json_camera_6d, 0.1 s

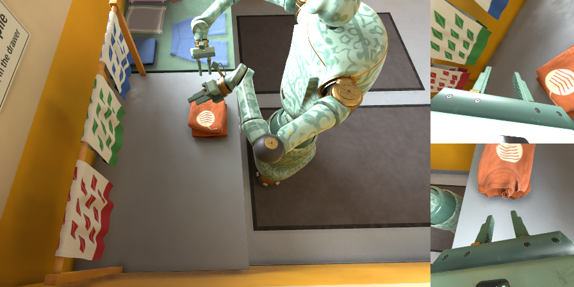R -51 -357 1239, 10 91 41, -95 21 -21, 37. L -80 -168 966, -84 33 43, 46 1 89, 46. Base. Camera 1896, -1 -41 -91
{"right": {"position": [-0.051, -0.357, 1.239], "rotation": [0.278, 0.371, -0.886, -0.955, 0.207, -0.213], "gripper": 0.037}, "left": {"position": [-0.080, -0.168, 0.966], "rotation": [-0.295, -0.943, 0.156, 0.455, 0.005, 0.890], "gripper": 0.046}, "base": [0.000, 0.000, 0.000]}

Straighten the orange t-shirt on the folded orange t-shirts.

{"right": {"position": [-0.050, -0.341, 1.241], "rotation": [0.212, 0.326, -0.921, -0.973, 0.155, -0.169], "gripper": 0.037}, "left": {"position": [-0.086, -0.162, 0.954], "rotation": [-0.222, -0.951, 0.214, 0.423, 0.104, 0.900], "gripper": 0.046}, "base": [0.000, 0.000, 0.000]}
